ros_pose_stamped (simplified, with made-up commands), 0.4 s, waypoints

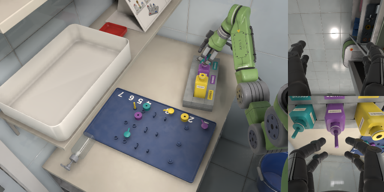R 470 -575 1036, 44 11 -89, -26 97 0, 42, tips 18 -29 147, 18 28 147, -18 28 146, -18 -28 146. L 468 359 884, 0 0 -100, 0 -100 0, 126, tips 18 74 147, 18 -74 147, -18 -74 147, -18 74 147. Base. Camera 189 321 1873, 37 -52 -77, -86 -51 -7
right_pose: {position: {x: 0.4705, y: -0.5752, z: 1.0361}, orientation: {x: -0.125, y: 0.965, z: 0.029, w: 0.230}}
right_gripper: {position: 0.0416}
right_thumb: {thumb_x: 0.0183, thumb_y: -0.0292, thumb_z: 0.1467}
right_index: {index_x: 0.0184, index_y: 0.0284, index_z: 0.1468}
right_middle: {middle_x: -0.0184, middle_y: 0.0279, middle_z: 0.1464}
right_ring: {ring_x: -0.0184, ring_y: -0.0278, ring_z: 0.1465}
left_pose: {position: {x: 0.4677, y: 0.3591, z: 0.8836}, orientation: {x: -1.000, y: 0.000, z: 0.000, w: 0.001}}
left_gripper: {position: 0.1261}
left_thumb: {thumb_x: 0.0184, thumb_y: 0.0740, thumb_z: 0.1466}
left_index: {index_x: 0.0184, index_y: -0.0741, index_z: 0.1465}
left_middle: {middle_x: -0.0184, middle_y: -0.0741, middle_z: 0.1465}
left_ring: {ring_x: -0.0184, ring_y: 0.0741, ring_z: 0.1465}
base: {forward: 0.0000, left: 0.0000, turn_left: 0.000}

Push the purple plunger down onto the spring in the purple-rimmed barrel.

right_pose: {position: {x: 0.4671, y: -0.5760, z: 1.0182}, orientation: {x: -0.126, y: 0.975, z: 0.023, w: 0.179}}
right_gripper: {position: 0.0667}
right_thumb: {thumb_x: 0.0183, thumb_y: -0.0416, thumb_z: 0.1467}
right_index: {index_x: 0.0184, index_y: 0.0417, index_z: 0.1469}
right_middle: {middle_x: -0.0184, middle_y: 0.0413, middle_z: 0.1465}
right_ring: {ring_x: -0.0184, ring_y: -0.0412, ring_z: 0.1466}
left_pose: {position: {x: 0.4677, y: 0.3591, z: 0.8835}, orientation: {x: -1.000, y: 0.000, z: 0.000, w: 0.000}}
base: {forward: 0.0000, left: 0.0001, turn_left: 0.000}
